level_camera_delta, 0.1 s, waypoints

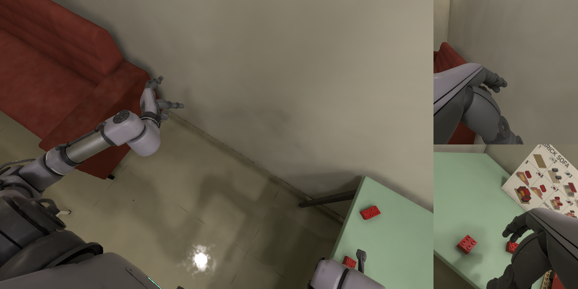R 422 721 -175, 1 100 1, 90 0 -43, 74, tips 15 2 124, 25 91 125, 5 91 125, -11 40 66, -27 38 59. L -163 586 419, 51 56 65, 65 25 -72, 96, tips 15 12 123, 26 -106 124, 5 -106 125, -16 -106 122, -40 -102 103. Base. Camera 832, 0 93 36, 100 0 0

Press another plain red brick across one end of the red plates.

R521505522506490486501t500500500i500500500m500500500r500500499l500500500 L500500501t500500500i500500500m500500500l500500500
